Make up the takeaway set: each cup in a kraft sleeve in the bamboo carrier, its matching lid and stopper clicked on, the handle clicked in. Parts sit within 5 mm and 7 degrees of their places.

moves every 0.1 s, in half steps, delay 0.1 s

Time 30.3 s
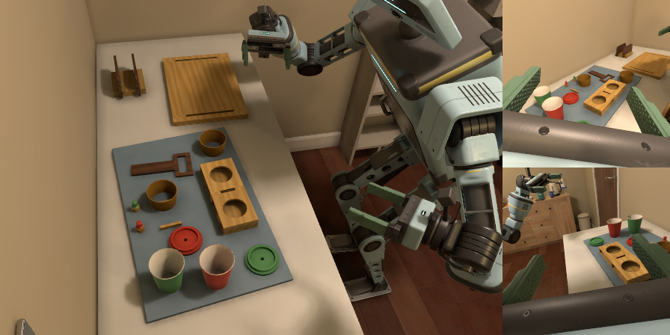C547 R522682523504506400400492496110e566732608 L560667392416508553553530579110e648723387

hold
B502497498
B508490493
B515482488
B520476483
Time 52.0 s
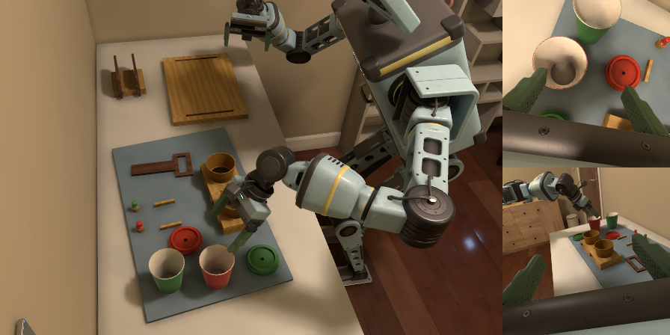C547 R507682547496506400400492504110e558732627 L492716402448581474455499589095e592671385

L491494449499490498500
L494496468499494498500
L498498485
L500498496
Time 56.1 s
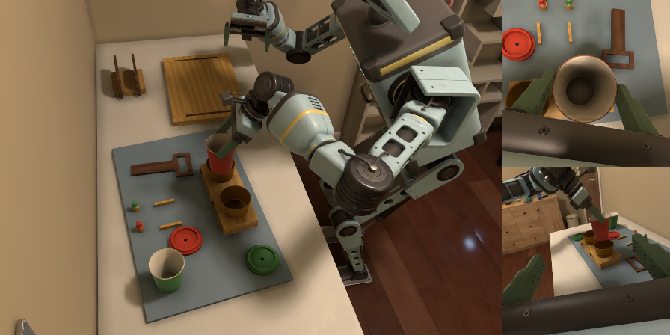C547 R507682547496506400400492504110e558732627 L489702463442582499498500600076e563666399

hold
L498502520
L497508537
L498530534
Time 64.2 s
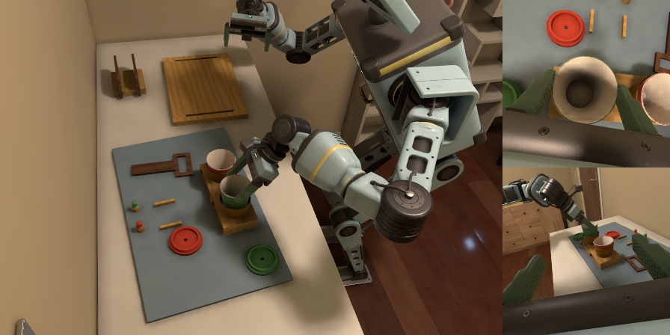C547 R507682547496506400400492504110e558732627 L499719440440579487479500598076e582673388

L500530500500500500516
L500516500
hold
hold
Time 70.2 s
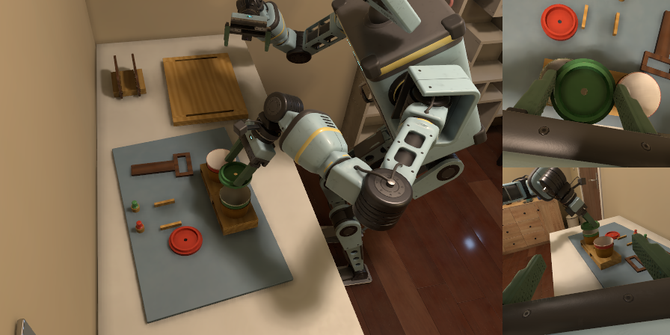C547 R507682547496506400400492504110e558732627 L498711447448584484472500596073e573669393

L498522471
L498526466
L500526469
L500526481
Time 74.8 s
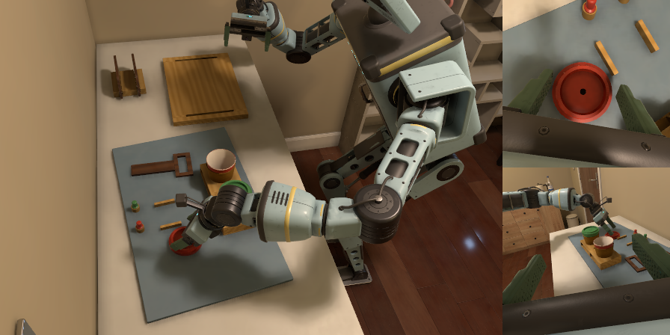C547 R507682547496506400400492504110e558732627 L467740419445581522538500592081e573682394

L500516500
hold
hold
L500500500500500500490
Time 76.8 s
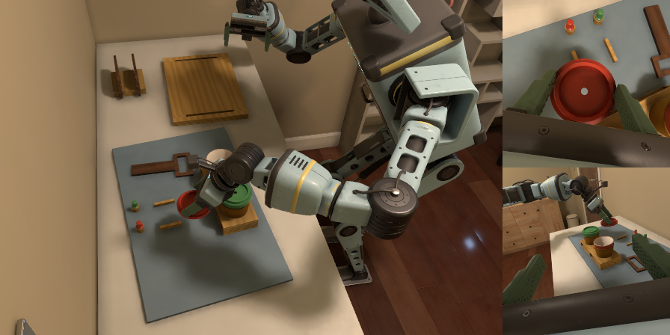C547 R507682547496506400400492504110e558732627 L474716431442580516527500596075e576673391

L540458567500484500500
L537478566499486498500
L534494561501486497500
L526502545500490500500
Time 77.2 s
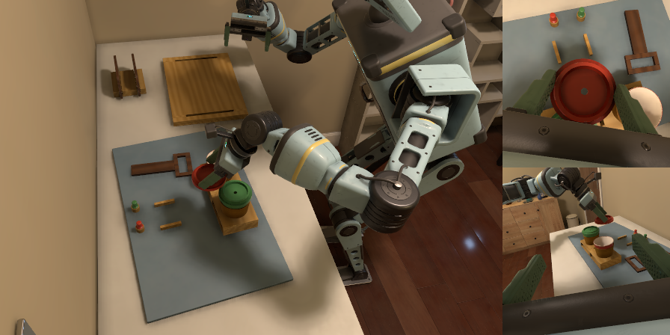C547 R507682547496506400400492504110e558731627 L484709447442581508514500599075e574669392

L518506529500494500500
L509506514
L500502504
hold
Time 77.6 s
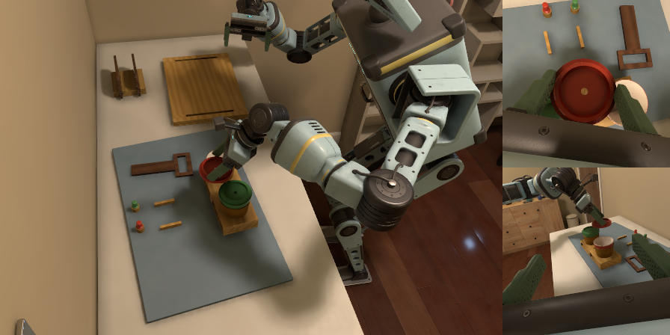C547 R507682547496506400400492504110e558731627 L486709451441581506511500599075e573669392

L500500500
L502502503
L503506519
L504514540
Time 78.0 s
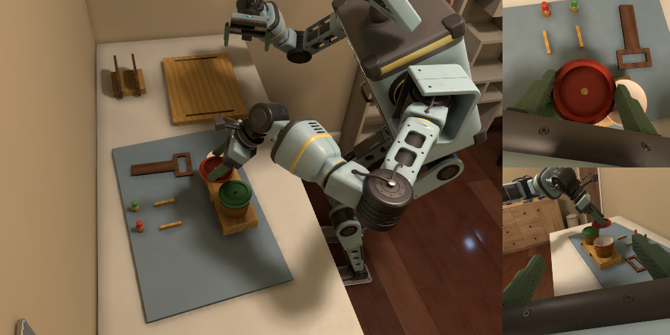C547 R507682547496506400400492504110e558731627 L486710453441581507511500599075e572669393

L507520560e464502522
L509524570e461504524
L508522566e462508526
L507522552e467510526
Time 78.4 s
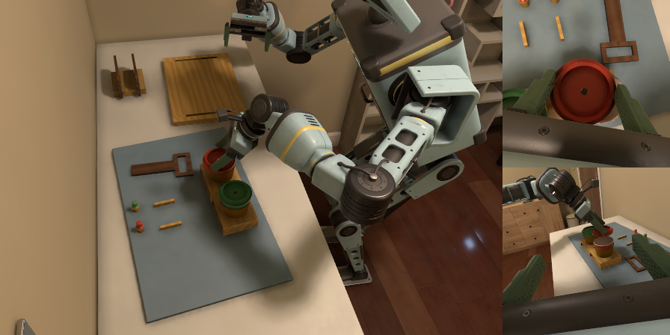C547 R507682547496506400400492504110e558732627 L488715466441581507511500599075e564671398

L506522532e478510518
L502522515
L500524504
L500526500
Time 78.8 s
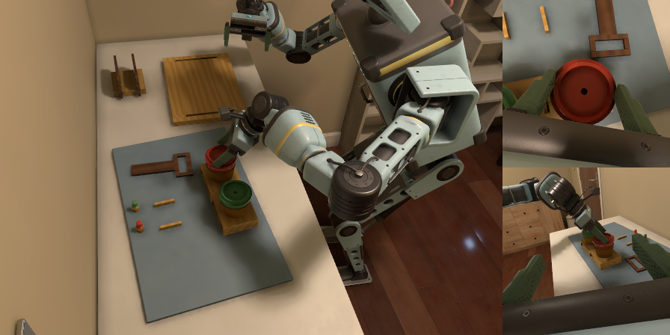C547 R507682547496506400400492504110e558732627 L489720471441581507511500599075e561673401

L500524500
L502530499
L502532499
hold
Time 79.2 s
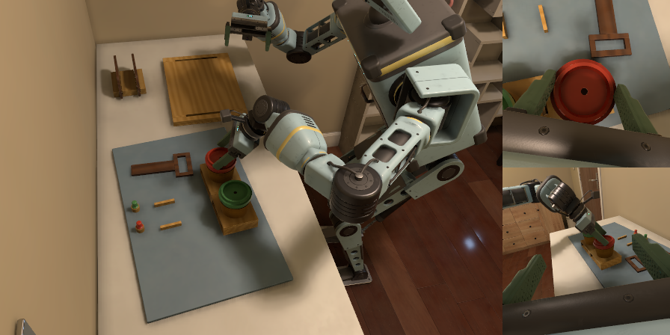C547 R508682547496506400400492504110e558732627 L488721471439579507511500599074e561674401

hold
L502516499
L502504499500500493510
L500502500500500496500
hold
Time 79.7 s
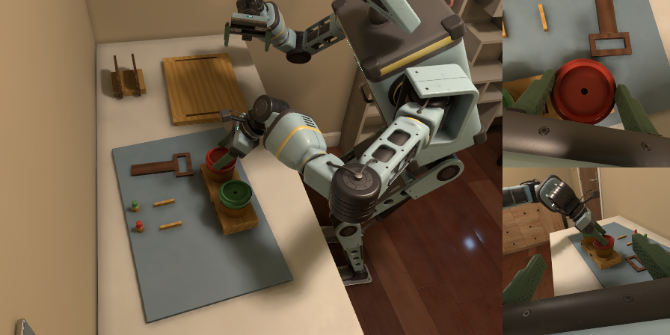C547 R507682547496506400400492504110e558732627 L489721471441580507511500599082e561674401

hold
hold
hold
L496482498
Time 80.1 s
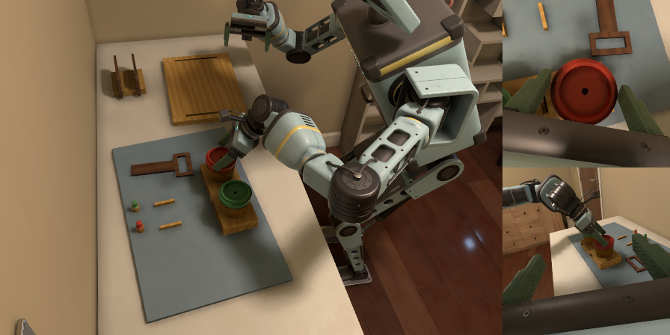C547 R507682547496506400400492504110e558732627 L489721471441581507511500599085e561674401

L490466492500498500468
L469472472500494500500e502482496
L443490451500490500460e498488501
L427504437501488502469e498498501
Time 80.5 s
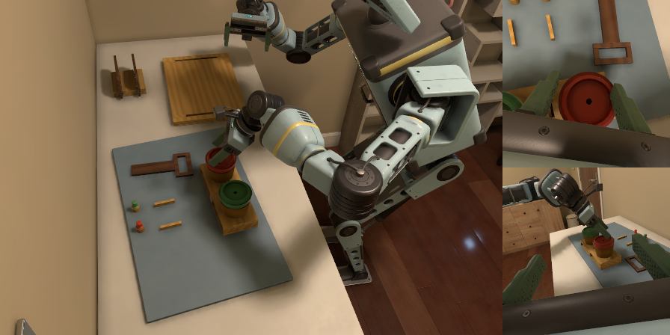C547 R507682547496506400400492504110e558732627 L482716465441581504507500600050e561671401

L422512433499486503500
L422520433499486503500
L424524435499486503500
L425528434499486503500
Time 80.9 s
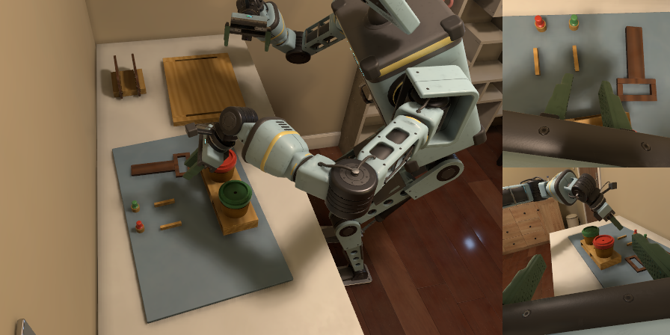C547 R507682547496506400400492504110e558732627 L465720450440580498497500600034e558673403

L425528434501486502500
L425528434500484500500
L425528436498484501500e468508539
L432526444499488503500
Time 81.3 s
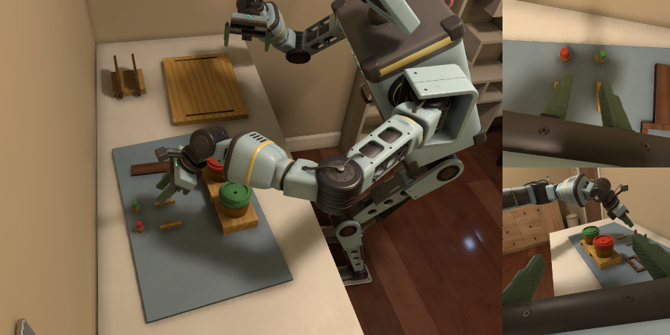C547 R507682547496506400400492504110e558732627 L450725438440580492487500599034e554676408

L442522449499490503500
L458518463499492503500
L471510476501494502500
L486506490
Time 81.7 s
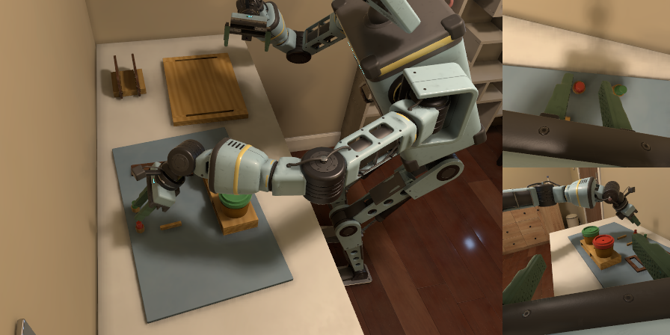C547 R507682547496506400400492504110e558732627 L438730427440579488479500598034e546679417

L496502498
L500500500498500501500
hold
hold
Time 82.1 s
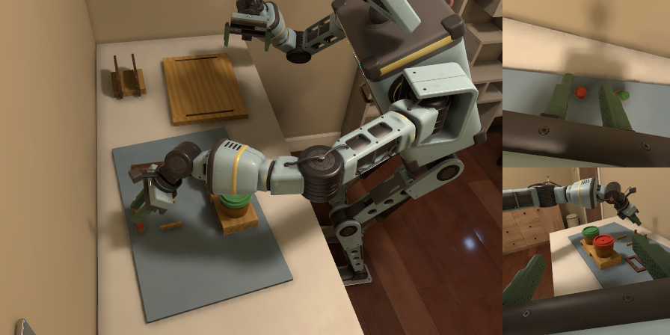C547 R507682547496506400400492504110e558732627 L437730427440579487479500598034e546679418

L500516500
L497534499500500500495
L497540499
L497536499500500500491
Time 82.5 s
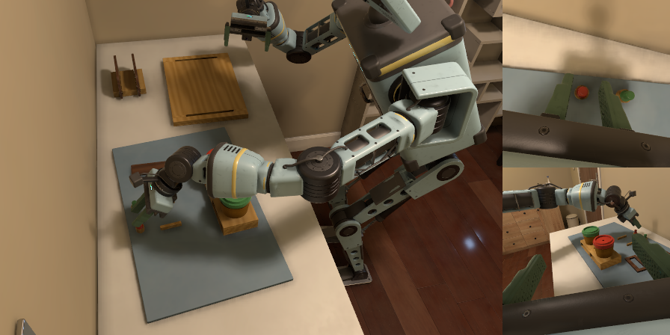C547 R507682547496506400400492504110e558732627 L437735427440579487479500598029e545681419

L500532500
L500526500
L500514500
hold
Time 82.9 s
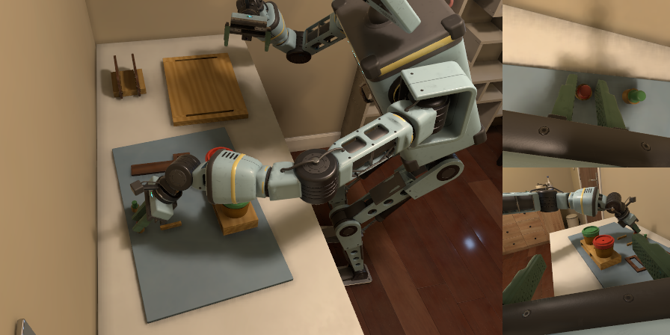C547 R507682547496506400400492504110e558732627 L437741427440579487479500598024e545684420

hold
L500500500500500500476
hold
hold
hold
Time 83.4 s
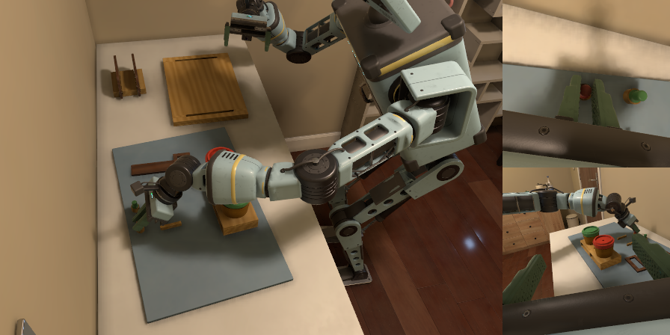C547 R507682547496506400400492504110e558732627 L437741427440579487479500598012e545684420

hold
hold
L501486502
L505468504
L518454514500502500500
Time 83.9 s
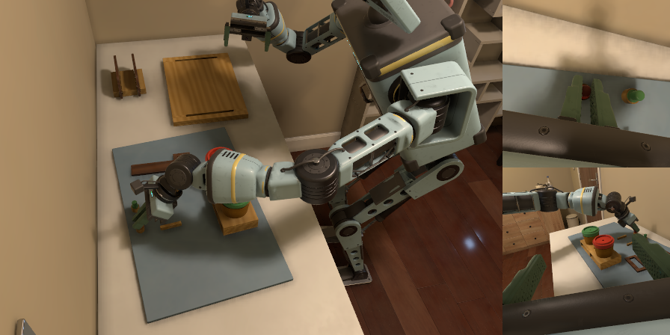C547 R507682547496506400400493504110e558732627 L437738427440579487479500598011e545683419

L534450528500506500500
L547446541500508500500
L555442550500508500500
L561438552500510500500e528464461
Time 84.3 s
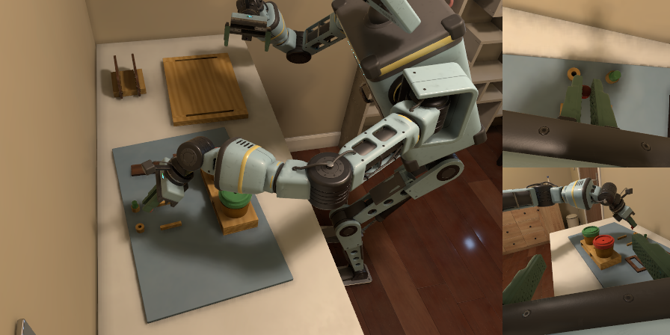C547 R507682547496506400400492504110e558732627 L447726435439578490484500599011e552677410

L562438553502510499500
L566444556501510497500
L568452559501510497500
L570464562502510499500
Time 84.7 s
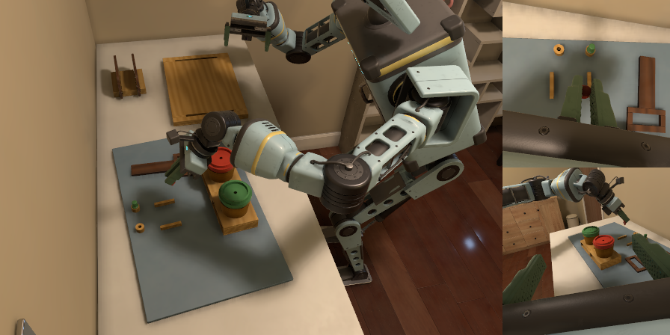C547 R507682547496506400400492504110e558732627 L462714448439579495492500600011e557671404

L574474565500510500500
L575488564500510500500e512490490
L575500566500512500500e509494492
L568510559500510500500e506500494
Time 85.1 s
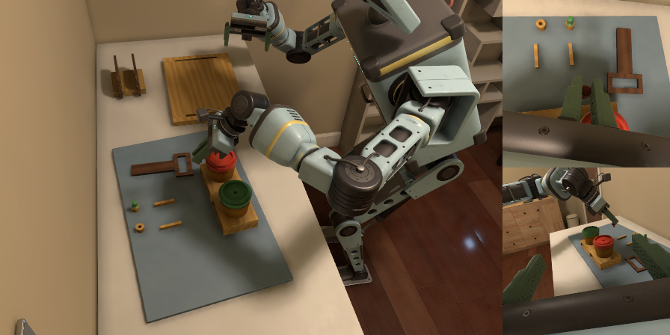C547 R507682547496506400400492504110e558732627 L478710462438578500500500600011e560669401

L557516549501508497500
L542512537502506499500
L528512525500504500500
L512508511
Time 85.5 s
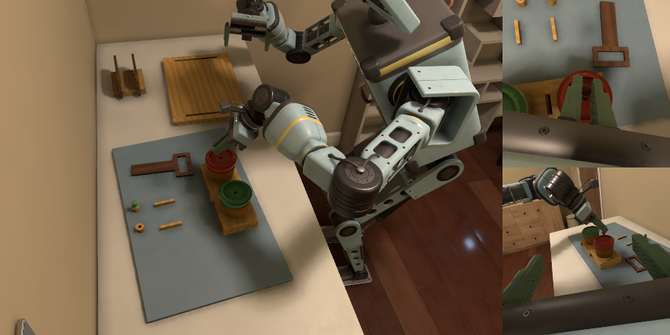C547 R507682547496506400400492504110e558732627 L488713470438579503504500600011e560670401

hold
L500500500
hold
L500500500
L498510501
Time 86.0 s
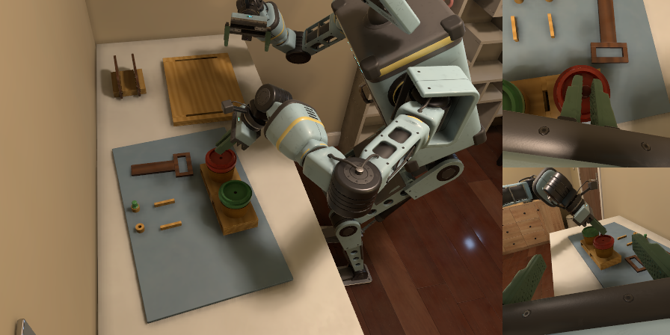C547 R507682547496506400400492504110e558732627 L489714471438579503504500600011e560671401

L498520501
L500522500
L500520500
L500520500
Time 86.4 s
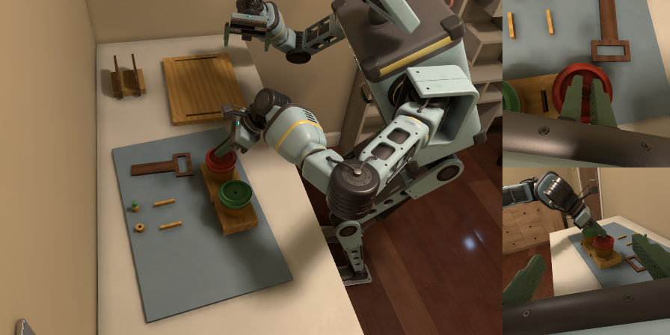C547 R507682547496506400400492504110e558732627 L488718471438579503505500600011e560673401

L500520500
L500520500
L502522499
L502522499
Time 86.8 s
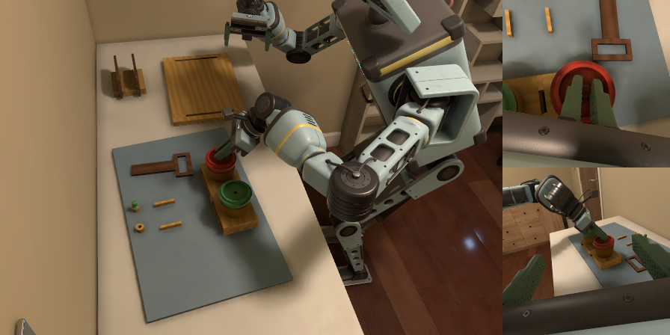C547 R508682547496506400400492504110e558732627 L488720471437578503505500600011e560674401

hold
hold
L500512500
L500504500500500496513
L500502500
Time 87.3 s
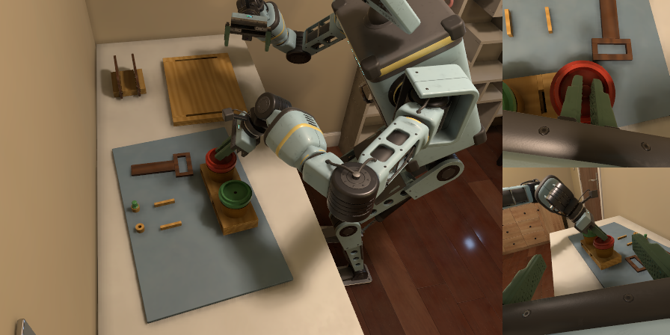C547 R507682547496506400400492504110e558732627 L488720471438578503505500600012e560674402

hold
hold
hold
hold
L497482499e498482501
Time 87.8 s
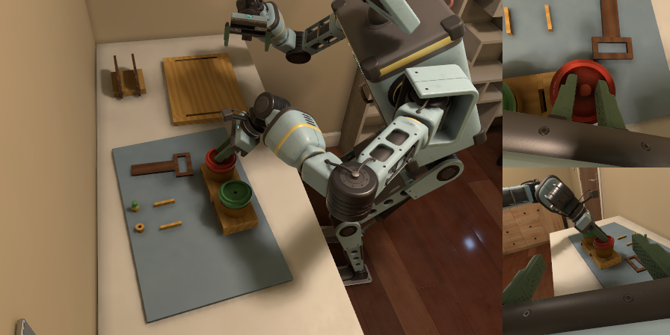C547 R507682547496506400400492504110e558732627 L489720471439579503505500600024e560674402

L491468496500500500503
L466482484500498500500
L438506468500494500500
L422518462500492500500
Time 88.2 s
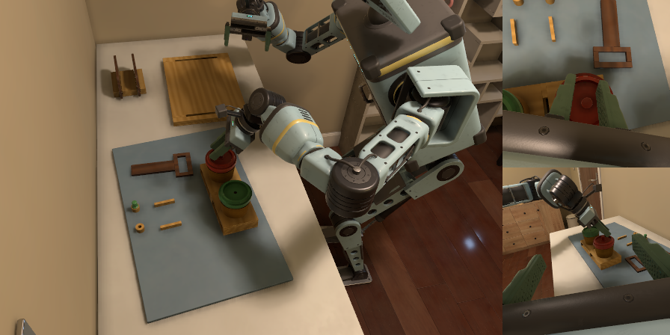C547 R507682547496506400400492504110e558732627 L481717467439579501502500600027e559672403

L413522460500492500500
L413522460500494500500e475506525
L412522458501494502503e473506529
L414522457501494502500e471510532
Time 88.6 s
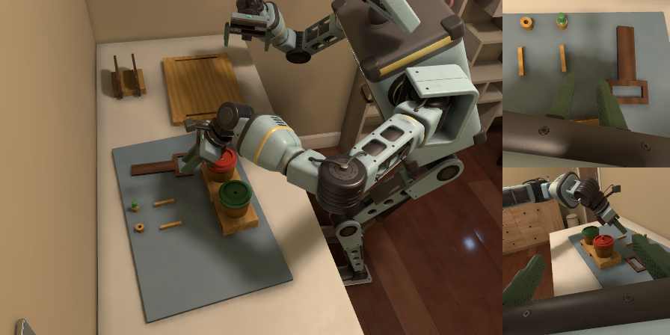C547 R507682547496506400400492504110e558732627 L462722458439579498497500600028e553674408

L414524457500492500504e466514540
L413524460498492501500e465512546
L414522462499494503500
L423518463501494502500
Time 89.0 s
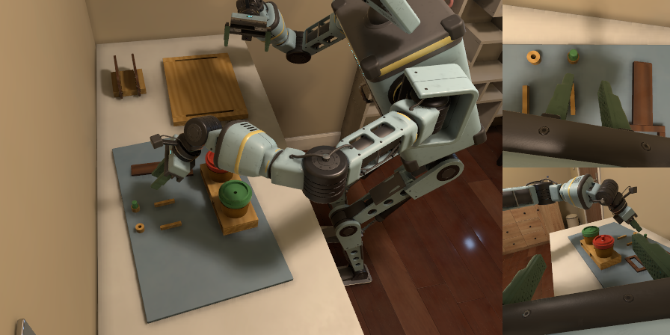C547 R507682547496506400400493504110e558732627 L442727449439579495492500600032e545677418

L435516468500494500500
L452514476
L468508487
L484504493499498503500
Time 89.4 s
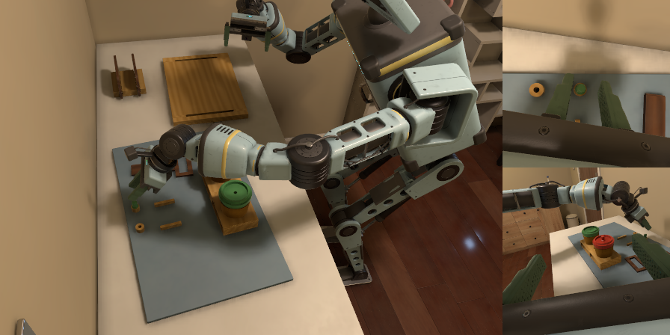C547 R507682547496506400400492504110e558732627 L432729444440579493489500599032e540679427

hold
L500500500500500500500
hold
hold
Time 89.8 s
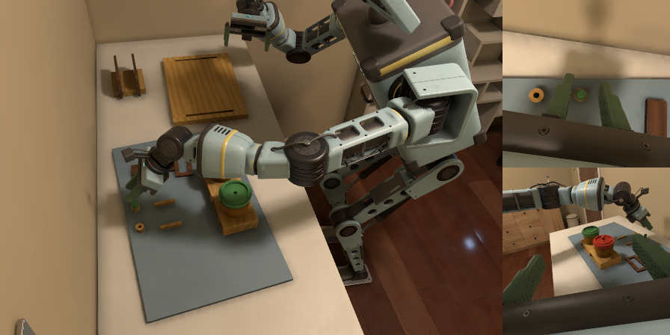C547 R507682547496506400400492504110e558732627 L431730443439579493488500599032e539679429

L501516502
L503534501500500500497
L503540501
L502536499500500500494
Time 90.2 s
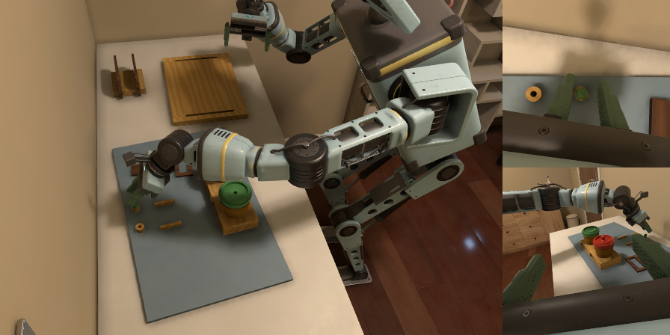C547 R507682547496506400400492504110e558732627 L431735443439579493488500599029e539682430

L500532500
L500528500
L501516502
hold
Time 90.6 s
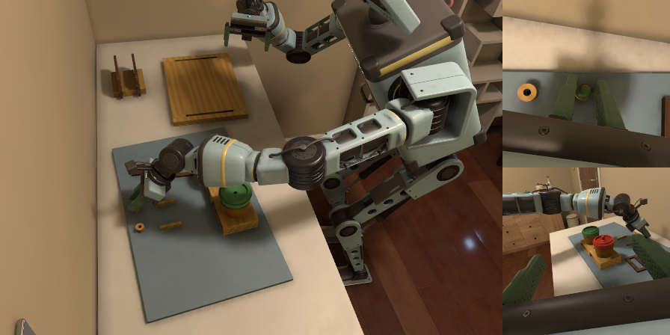C547 R507682547496506400400492504110e558732627 L431741444439579493489500599023e539685431

hold
L499500498500500500476
hold
L500500500
